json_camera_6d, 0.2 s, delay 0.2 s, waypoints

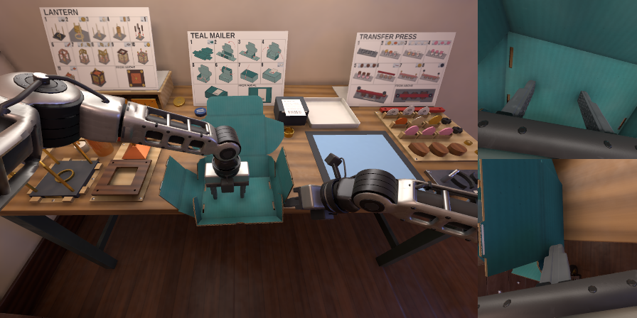R 131 115 511, -50 29 81, 86 14 48, 0. L -30 105 583, 0 67 74, 100 -4 4, 69. Base. Head 3 48. Camera 1337, 0 -67 -74
{"right": {"position": [0.131, 0.115, 0.511], "rotation": [-0.022, -0.947, 0.320, 0.863, 0.143, 0.484], "gripper": 0.000}, "left": {"position": [-0.030, 0.105, 0.583], "rotation": [-0.054, -0.744, 0.666, 0.999, -0.040, 0.036], "gripper": 0.069}, "base": [0.000, 0.000, 0.000], "head": [0.052, 0.837]}

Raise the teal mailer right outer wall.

{"right": {"position": [0.121, 0.112, 0.507], "rotation": [-0.024, -0.939, 0.342, 0.858, 0.156, 0.489], "gripper": 0.000}, "left": {"position": [-0.032, 0.115, 0.592], "rotation": [-0.043, -0.740, 0.671, 0.999, -0.032, 0.029], "gripper": 0.069}, "base": [0.000, 0.000, 0.000], "head": [0.054, 0.837]}
